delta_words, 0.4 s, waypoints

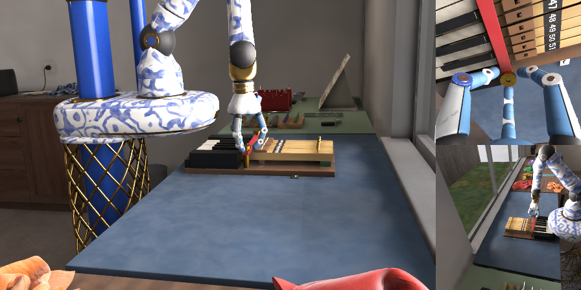R 65 290 1221, 0 100 0, 52 0 -86, 35, tips 0 -26 147, 22 13 147, -22 13 147. Base. Camera 1137, -1 23 97, 100 5 0

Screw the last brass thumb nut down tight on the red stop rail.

R left 1 near 1 cw 1 close 26t500511497i489494496m511494496 B500500500
